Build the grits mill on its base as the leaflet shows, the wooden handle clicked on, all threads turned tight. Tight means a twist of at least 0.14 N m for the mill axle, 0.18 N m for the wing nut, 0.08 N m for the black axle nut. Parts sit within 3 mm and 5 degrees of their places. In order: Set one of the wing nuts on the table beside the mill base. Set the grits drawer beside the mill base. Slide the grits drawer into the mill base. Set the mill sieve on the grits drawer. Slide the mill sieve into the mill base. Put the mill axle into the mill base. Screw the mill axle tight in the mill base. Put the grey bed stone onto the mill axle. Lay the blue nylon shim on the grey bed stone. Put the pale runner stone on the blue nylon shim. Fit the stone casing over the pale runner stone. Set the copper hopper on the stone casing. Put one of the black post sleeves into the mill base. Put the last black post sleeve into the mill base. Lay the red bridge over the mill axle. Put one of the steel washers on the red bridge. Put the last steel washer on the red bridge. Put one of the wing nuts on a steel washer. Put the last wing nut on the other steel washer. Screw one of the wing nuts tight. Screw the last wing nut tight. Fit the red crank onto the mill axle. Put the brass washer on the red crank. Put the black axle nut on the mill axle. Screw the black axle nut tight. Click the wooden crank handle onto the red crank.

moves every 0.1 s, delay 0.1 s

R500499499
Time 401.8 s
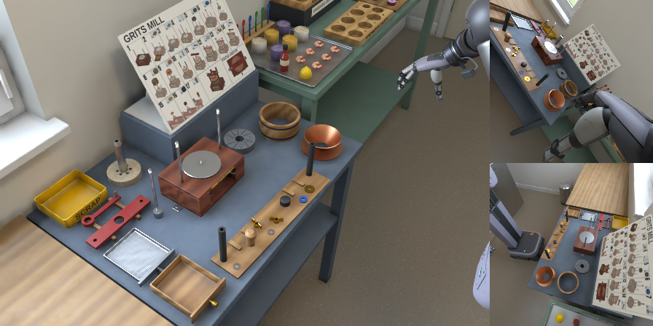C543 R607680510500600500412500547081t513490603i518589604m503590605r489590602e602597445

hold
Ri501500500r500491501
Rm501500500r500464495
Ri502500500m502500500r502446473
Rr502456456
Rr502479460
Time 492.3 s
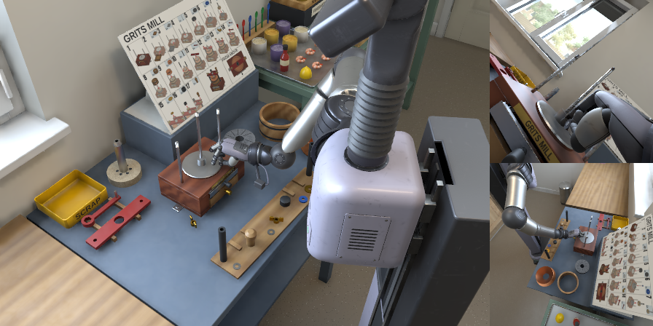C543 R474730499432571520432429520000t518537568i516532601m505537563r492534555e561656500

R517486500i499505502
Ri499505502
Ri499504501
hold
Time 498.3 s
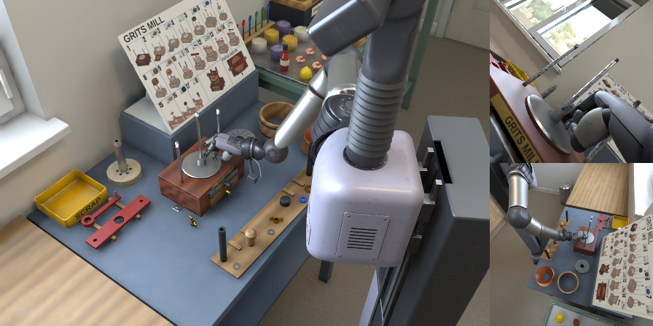C543 R469731506432571520432429520000t518537568i514542605m505537563r492534555e555655502

R490497475i500497499
R489497473
R492497471
R496498495501500499500 B500500500
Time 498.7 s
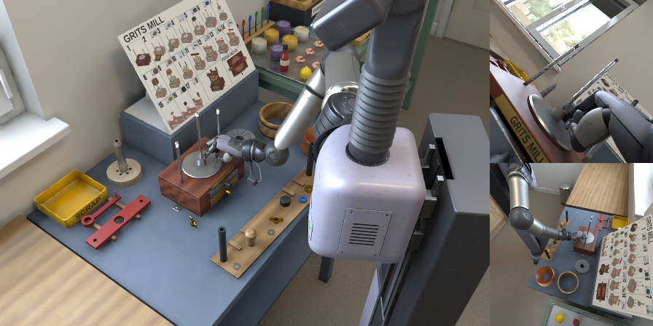C543 R470732506433570523433429522000t518537568i513545606m505537563r492534555e552654503

Ri501494498
R494497497i501493498
Ri501494498
Ri501494498
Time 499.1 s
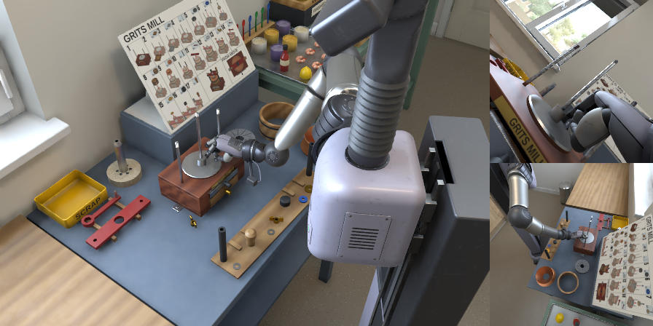C543 R470731506433571524433429523000t518537568i514541605m505537563r492534555e553655502

R496500495
R497500495
R498500496
R498499497
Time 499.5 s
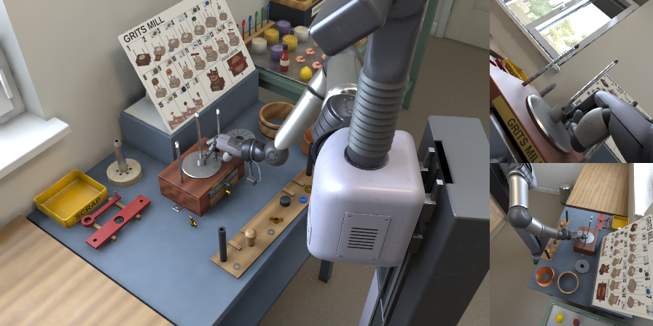C543 R470731506433570524433429522000t518537568i515539604m505537563r492534555e554655502

R499499498i501497499
R500499499
R500499499
R501499499500499500500i500498499
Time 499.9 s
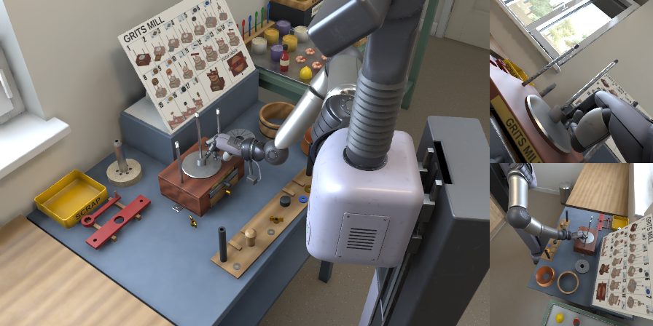C543 R470731506433571523433429522000t518537568i515539604m505537563r492534555e555655502

R506498499499497500500
R512498500499495500500
R512498502i499503501
R508499503i499504501
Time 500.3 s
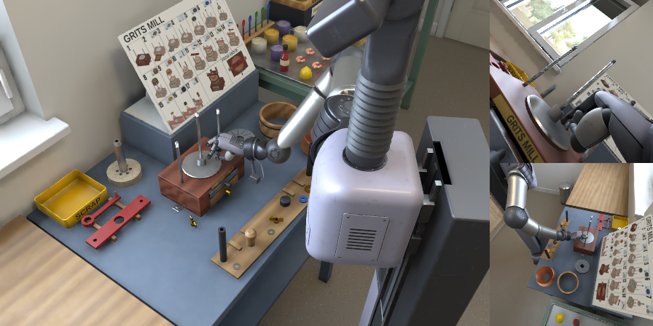C543 R472731506432571520432429520000t518537568i515537603m505537563r492534555e559656501

R501499503
R496499501i500501501
R491499501
R489499501
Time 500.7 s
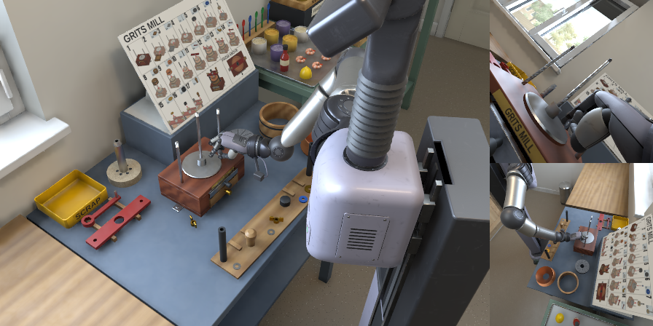C543 R473730507432571519432429519000t518537568i515539604m505537563r492534555e561656500

R491499498i500502501
R494500493
R497499488i500501500
R498499484
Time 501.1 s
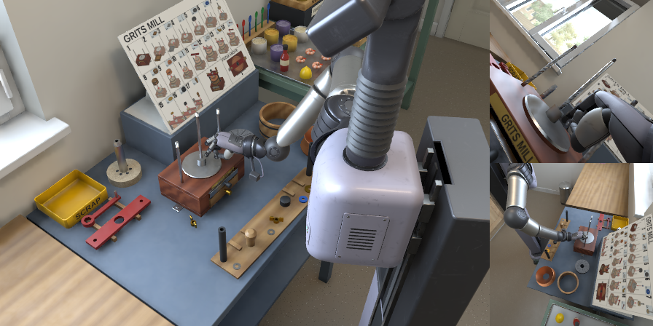C543 R470731506432571519432429519000t518537568i515541605m505537563r492534555e558655501

R496499482
R492499480i499502501
R489500480i499504502
R490500485i499504502
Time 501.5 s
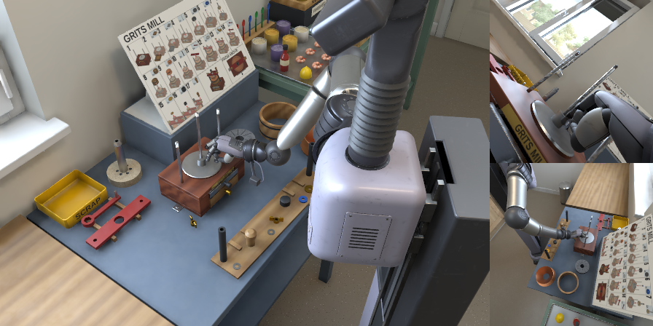C543 R470730502432571520432429520000t518537568i515536603m505537563r492534555e557655502

R497500490
R504499495
R513499503i499505502
R517499512
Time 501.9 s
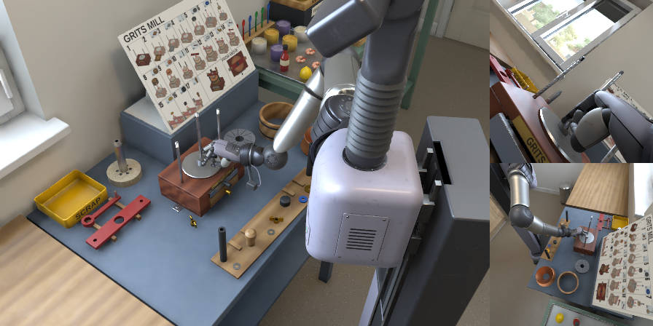C543 R469731499432571519432430519000t518537568i514540605m505537563r492534555e553654502

R513499521i500501500
R505500526i500499500
R495500521
R490500514
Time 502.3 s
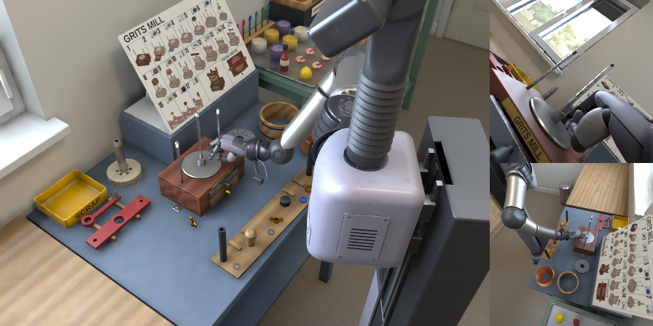C543 R472730505432571519432429519000t518537568i515540604m505537563r492534555e560656501

R491499502
R494499494500500500500
R497499488
R497499485
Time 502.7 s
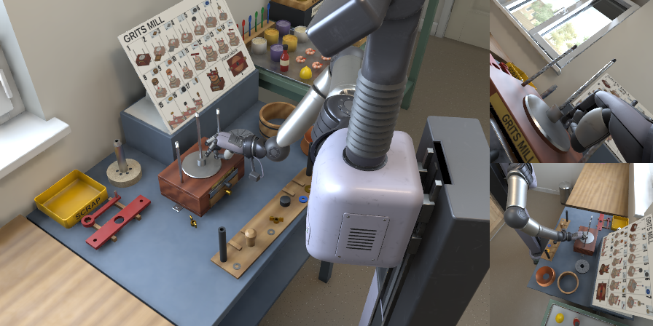C543 R470731506432571519432429520000t518537568i514540605m505537563r492534555e558655501

R496499483
R492499480
R489499478
R489499483
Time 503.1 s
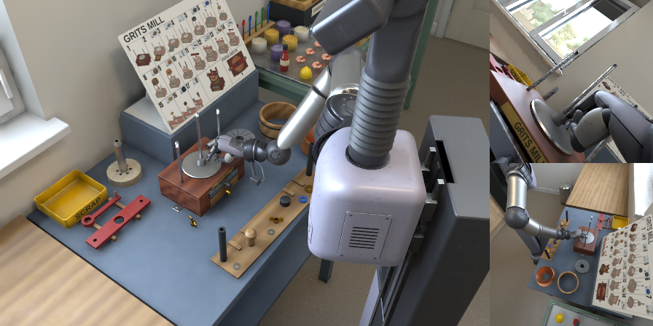C543 R470730502432571519432429520000t518537568i515536603m505537563r492534555e557655502

R497500489
R505499495i499505502e510503498
R513499503i499504501e526508494
R517499512i500501500
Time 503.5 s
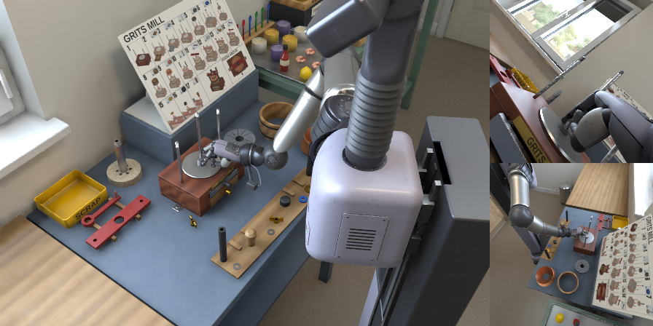C543 R469731499432571519432430520000t518537568i514540605m505537563r492534555e553654502

R513499521
R505500526
R495500522i500501500
R490500514
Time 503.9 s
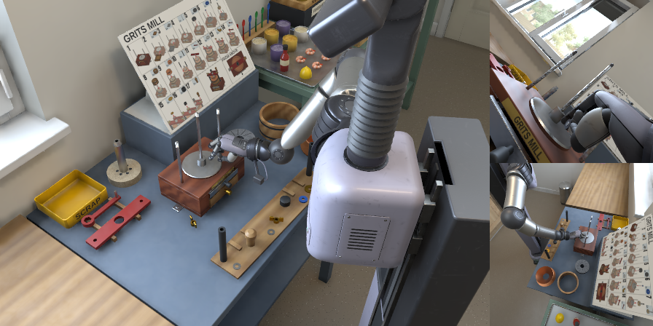C543 R473730505432571519432429520000t518537568i515538604m505537563r492534555e561656500

R490499502i500501500
R494499494i500501500
R497499488
R498499485i499503501
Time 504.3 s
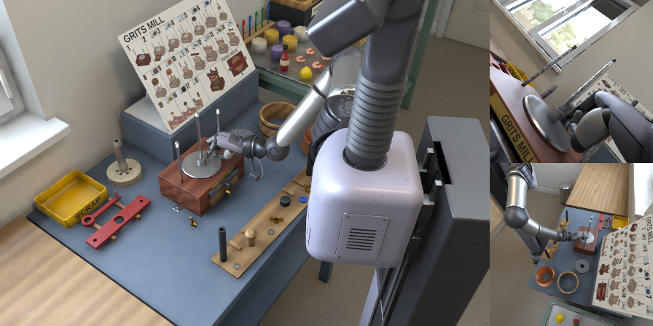C543 R470730506432571519432429519000t518537568i515538604m505537563r492534555e558656501

R496499483
R493499480i500502501
R490499480
R489499484
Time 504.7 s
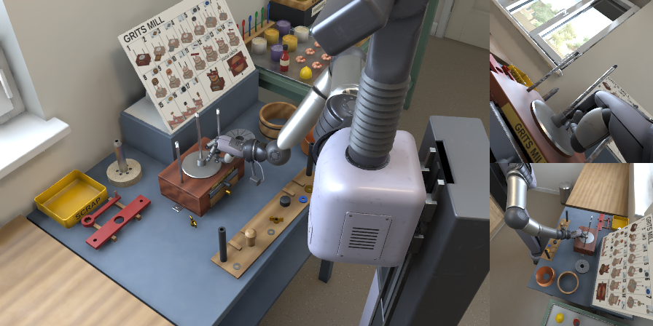C543 R470730502432571519432429520000t518537568i515536603m505537563r492534555e557655502

R497499489
R505500494i499505502
R513500503i499505502
R517500510i499501500
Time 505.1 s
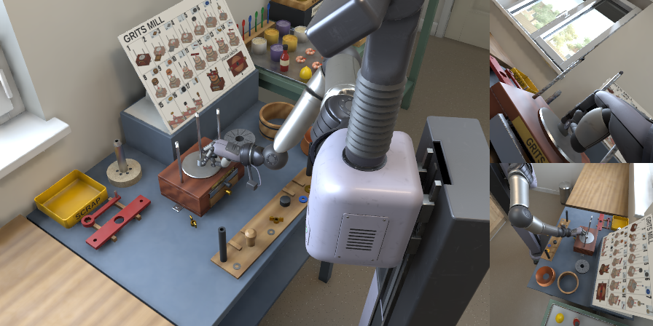C543 R469731499432571519432430520000t518537568i515540605m505537563r492534555e553655502

R515499512
hold
hold
Ri500501501
